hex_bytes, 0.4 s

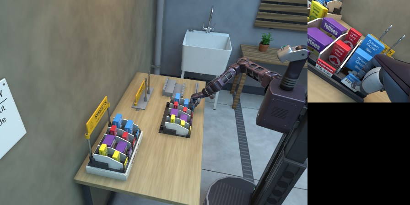R 306 907 1232, -16 98 -12, -97 -13 22, 0, tips 13 32 104, 14 44 105, 6 37 57, -8 33 52, -17 32 48. Base. Camera 965, 2 58 81, 100 -4 0

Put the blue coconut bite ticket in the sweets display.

80C7EB894809723878FFF800800800800800800800800800800800800800800800800800800
